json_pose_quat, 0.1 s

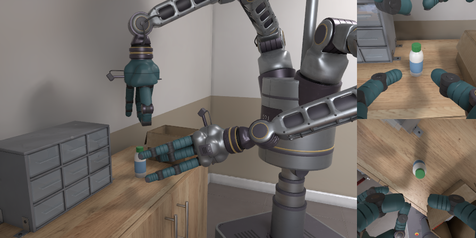R 799 77 211, 0 0 -100, -7 -100 0, 40, tips 0 -36 207, 37 157 213, 0 32 210, -37 164 207. L 731 156 115, 64 -70 -31, -74 -67 0, 58, tips 0 44 232, 37 -165 206, 0 -42 235, -37 -164 207. Camera 1030 1057 442, -34 -91 -21, -94 35 0
{"right": {"position": [0.799, 0.077, 0.211], "rotation": [0.001, 0.999, -0.037, -0.002], "gripper": 0.040, "thumb": [0.000, -0.036, 0.207], "index": [0.037, 0.157, 0.213], "middle": [0.000, 0.032, 0.210], "ring": [-0.037, 0.164, 0.207]}, "left": {"position": [0.731, 0.156, 0.115], "rotation": [0.237, 0.740, -0.330, 0.536], "gripper": 0.058, "thumb": [0.000, 0.044, 0.232], "index": [0.037, -0.165, 0.206], "middle": [0.000, -0.042, 0.235], "ring": [-0.037, -0.164, 0.207]}}

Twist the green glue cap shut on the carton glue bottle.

{"right": {"position": [0.800, 0.077, 0.210], "rotation": [0.001, 0.999, -0.037, -0.003], "gripper": 0.041, "thumb": [0.000, -0.036, 0.208], "index": [0.037, 0.164, 0.206], "middle": [0.000, 0.033, 0.210]}, "left": {"position": [0.727, 0.161, 0.119], "rotation": [0.242, 0.737, -0.332, 0.537], "middle": [0.000, -0.042, 0.234], "ring": [-0.037, -0.163, 0.207]}}
